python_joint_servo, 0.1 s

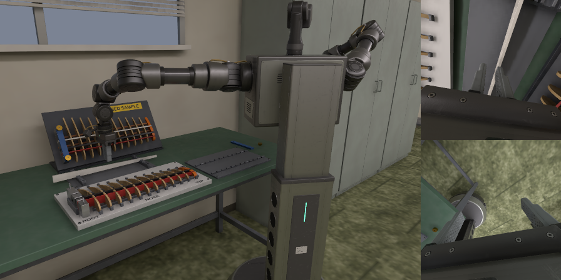R joints -49 140 30 110 -52 19 142, 492 -386 1029, 0 0 -100, 13 -99 0, 110. L joints 72 104 -98 76 -66 10 6, 175 780 899, 0 -1 -100, 85 53 -1, 19. Torso joints 771. Base. Camera -1174 512 1383, 95 -14 -29, -14 -99 0
right.servo_j([-0.847, 2.439, 0.529, 1.917, -0.915, 0.334, 2.481])
right.gripper.move(0.110)
left.servo_j([1.254, 1.813, -1.709, 1.334, -1.157, 0.179, 0.111])
left.gripper.move(0.019)
torso.move(0.771)
base.move(0.000, 0.000, 0.000)

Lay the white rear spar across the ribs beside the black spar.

right.servo_j([-0.848, 2.440, 0.529, 1.916, -0.915, 0.335, 2.481])
left.servo_j([1.250, 1.796, -1.703, 1.310, -1.161, 0.183, 0.106])
